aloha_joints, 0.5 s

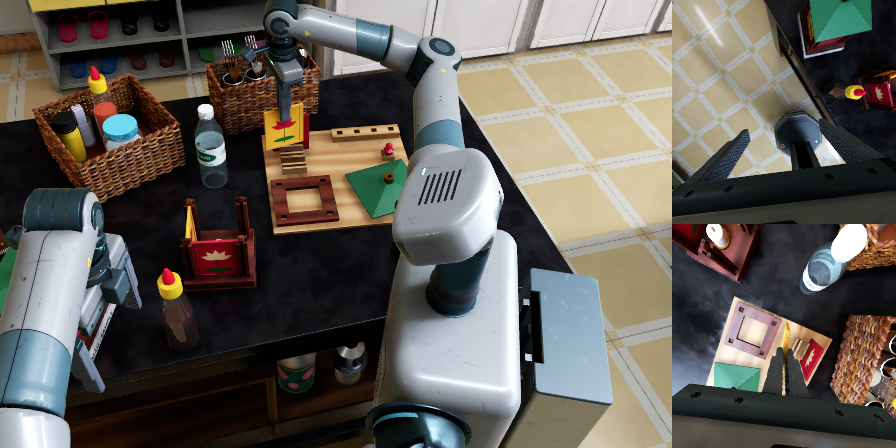R joints 93 89 -79 97 -89 103 -26, 439 -659 211, 0 -1 -100, 56 -83 1, 5. L joints 120 29 -90 104 -61 97 -103, 514 95 378, 0 0 -100, 0 -100 0, 128. Torso joints 778. Base. Camera 152 528 1188, 8 -66 -75, -99 -17 4
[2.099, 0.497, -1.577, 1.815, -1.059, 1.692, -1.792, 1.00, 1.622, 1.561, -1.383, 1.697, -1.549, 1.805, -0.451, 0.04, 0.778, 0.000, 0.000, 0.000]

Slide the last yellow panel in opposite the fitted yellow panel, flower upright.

[2.099, 0.497, -1.577, 1.815, -1.060, 1.691, -1.792, 1.00, 1.663, 1.459, -1.289, 1.893, -1.443, 1.919, -0.575, 0.00, 0.778, 0.000, 0.000, 0.000]
